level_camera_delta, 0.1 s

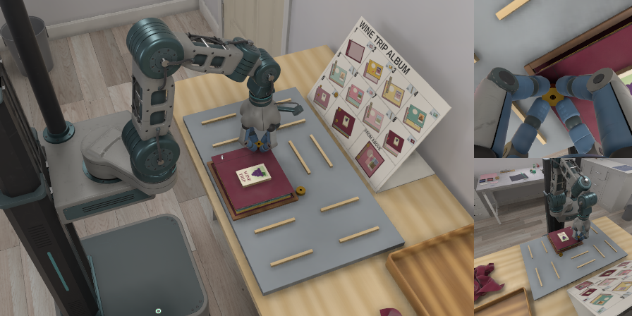R 56 1036 988, 0 100 0, -80 0 -60, 17, tips 0 -18 156, 18 0 157, 0 18 157, -18 0 157. Base. Camera 1111, 0 74 67, 100 0 0

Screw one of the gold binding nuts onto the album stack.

R500500500500499500485t500511495i481500489m500481490r519500490 B500500500
